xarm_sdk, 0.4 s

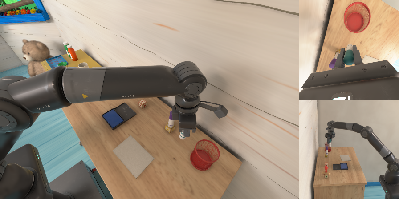R 679 -390 143, 11 -14 -98, -78 -63 0, 24. Camera 413 -493 569, 46 52 -73, 74 -67 -1
arm.set_servo_cartesian([678.6, -390.1, 142.8, 179.9, -10.1, -50.9])
arm.set_gripper_position(185)

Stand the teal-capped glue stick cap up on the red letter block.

arm.set_servo_cartesian([688.1, -311.6, 206.2, 179.8, -10.2, -37.3])
arm.set_gripper_position(147)
